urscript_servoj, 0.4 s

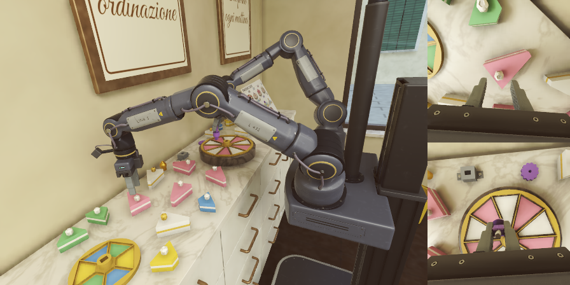R joints -12 34 7 93 -41 47 41, 559 -111 150, 35 0 -94, 0 -100 0, 17. L joints 8 53 -14 47 -9 75 17, 621 385 98, 0 0 -100, 52 -85 0, 42. Torso joints 571. Base. Camera 34 826 516, 46 -80 -38, -88 -47 -8
servoj([-0.2146, 0.5858, 0.1274, 1.6146, -0.7084, 0.8170, 0.7071]) # right
rq_move(215) # right
servoj([0.1476, 0.9191, -0.2379, 0.8225, -0.1508, 1.3137, 0.2931]) # left
rq_move(158) # left
set_torso([0.571])
set_base([0.000, 0.000, 0.0000])

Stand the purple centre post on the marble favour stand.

servoj([-0.1943, 0.4693, 0.1125, 1.7905, -0.7176, 0.7573, 0.7227]) # right
rq_move(255) # right
servoj([0.1475, 0.9202, -0.2380, 0.8214, -0.1510, 1.3131, 0.2934]) # left
set_base([0.000, 0.000, -0.0001])
